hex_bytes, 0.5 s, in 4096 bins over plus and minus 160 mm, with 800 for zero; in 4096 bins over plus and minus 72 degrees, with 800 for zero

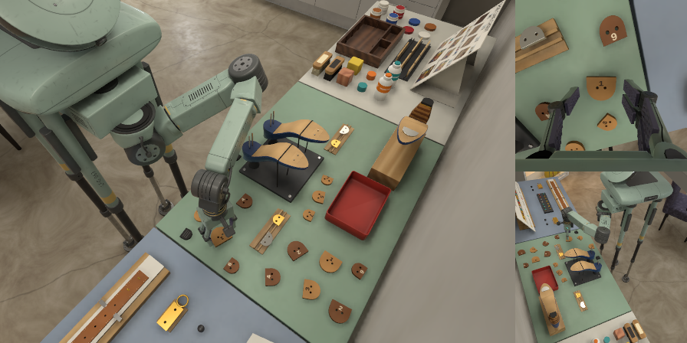R -112 875 404, 0 100 0, -84 0 -54, 72. Base. Camera 1732, 0 82 58, 100 0 0

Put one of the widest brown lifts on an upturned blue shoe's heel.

7ED80598A8007FF80D671800800800
